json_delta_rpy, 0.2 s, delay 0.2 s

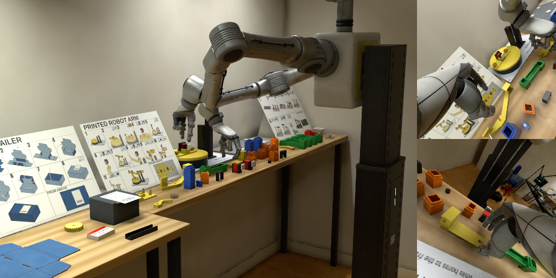R 539 64 55, 0 0 -100, -100 6 0, 46, tips 14 20 134, 26 82 136, 7 82 135, -11 43 72. L 534 385 191, 0 0 -100, -91 42 0, 26, tips 14 -22 134, 16 -80 135, 7 -47 80, -11 -43 71. Base. Camera -759 2057 604, 57 -80 -20, -82 -58 0

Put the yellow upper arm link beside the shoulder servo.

{"right": {"position": {"x": 0.2, "y": -0.2, "z": -13.2}}}
